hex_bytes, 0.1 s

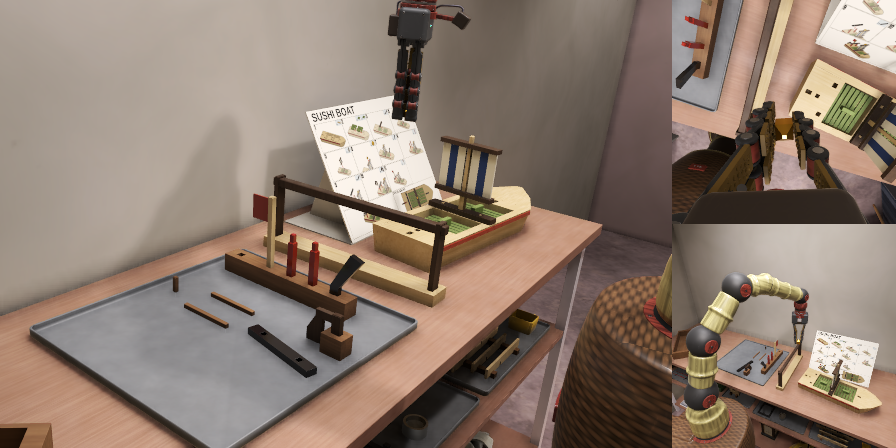R 149 235 1259, 0 100 -1, 25 1 97, 19. Camera 562, 3 35 94, 100 -8 0

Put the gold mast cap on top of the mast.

7979247D980A8058C6FFF
